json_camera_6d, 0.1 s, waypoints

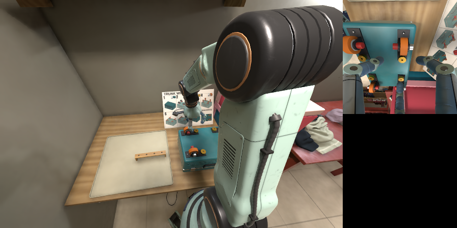R 131 57 664, 22 70 68, 37 -70 61, 80, tips 0 -48 146, 42 24 146, -41 24 147. Base. Camera 757, 0 -72 -69
{"arm": {"position": [0.131, 0.057, 0.664], "rotation": [-0.905, -0.118, 0.409, 0.367, -0.704, 0.608], "gripper": 0.080, "thumb": [0.000, -0.048, 0.146], "index": [0.042, 0.024, 0.146], "middle": [-0.041, 0.024, 0.147]}, "base": [0.000, 0.000, 0.000]}

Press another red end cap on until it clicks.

{"arm": {"position": [0.120, 0.065, 0.679], "rotation": [-0.905, -0.129, 0.406, 0.372, -0.704, 0.605], "gripper": 0.080, "thumb": [0.000, -0.048, 0.147], "index": [0.042, 0.024, 0.146], "middle": [-0.042, 0.024, 0.147]}, "base": [-0.001, 0.000, 0.000]}
